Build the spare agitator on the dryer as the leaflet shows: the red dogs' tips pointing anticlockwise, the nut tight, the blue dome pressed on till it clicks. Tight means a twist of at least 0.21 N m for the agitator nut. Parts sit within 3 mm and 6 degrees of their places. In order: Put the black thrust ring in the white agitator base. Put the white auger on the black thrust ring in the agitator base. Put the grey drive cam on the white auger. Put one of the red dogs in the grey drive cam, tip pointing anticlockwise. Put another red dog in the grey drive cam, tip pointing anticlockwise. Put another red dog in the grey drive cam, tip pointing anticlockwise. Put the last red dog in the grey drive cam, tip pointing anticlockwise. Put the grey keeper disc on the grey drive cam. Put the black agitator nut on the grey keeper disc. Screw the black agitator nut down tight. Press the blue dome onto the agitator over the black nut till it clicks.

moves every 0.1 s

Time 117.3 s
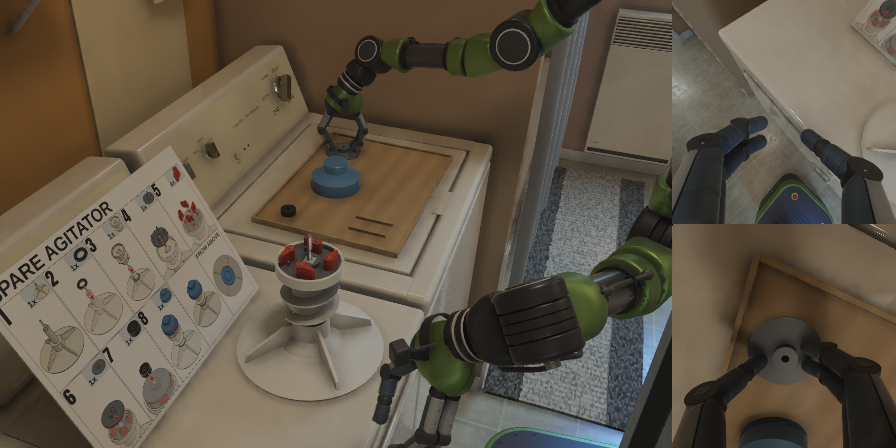C534 R506686613500600500600500508036t500473645i512526646m488526647e592606567 L516660376454587481462500592036t500527646i512474647m488474647e613628426

R501500500t500504500i500496500m500495500
Rt500512500i500488500m500488500
Rm500488500
Rt500503499i500498499m500497499
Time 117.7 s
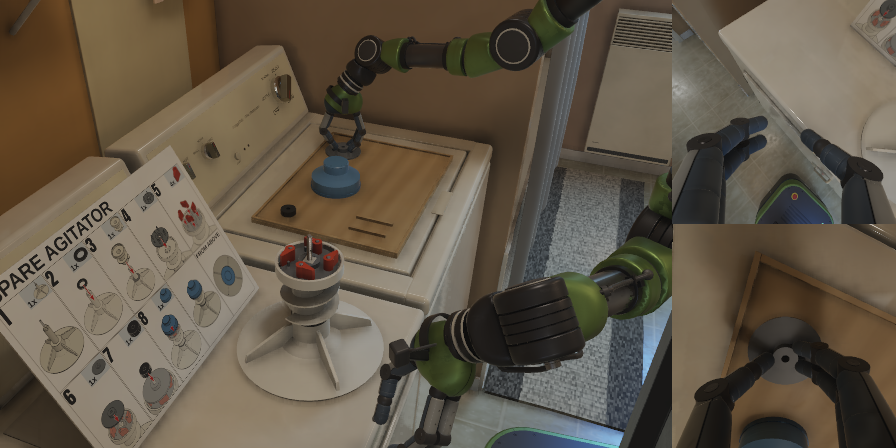C534 R506686613500600500600500508020t500481646i512517647m488519647e592606567 L516660376454587481462500592036t500527646i512474647m488474647e613628426

Rt500505497i500497498m500496498
Rt500509496i500494497m500493497
hold
hold
R502489500m500493498
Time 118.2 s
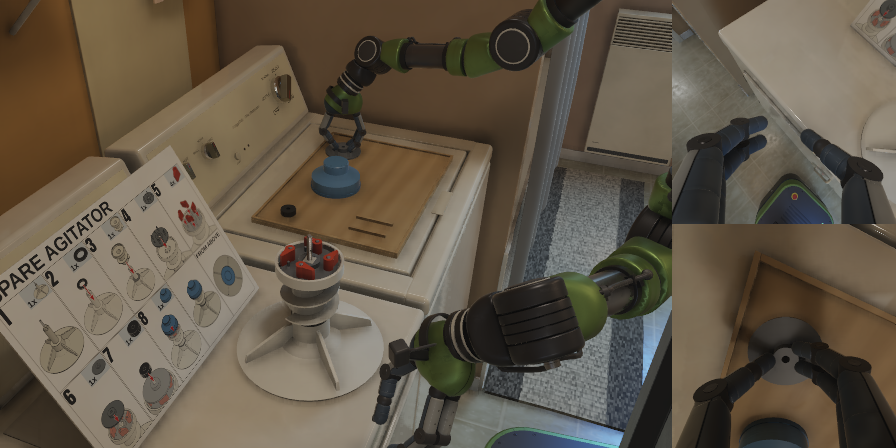C534 R506687613500600500600500508018t500482644i512517646m488518646e592606567 L516660376454587481462500592036t500527646i512474647m488474647e612628426

R501478498
R501467487502497505500
R501463473503495511500
R502463460505492516500
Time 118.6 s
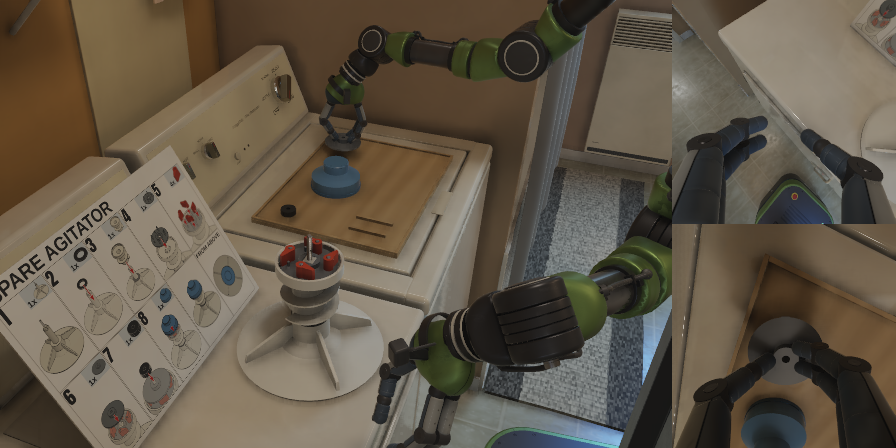C534 R505678609495600502599505510018t500482644i512517646m488518646e598611563 L516660376454587481462500592036t500527646i512474647m488474647e613628426

R501464451506491518500
R500467445507489518500
R499468441506489517500
R498470439505488515500
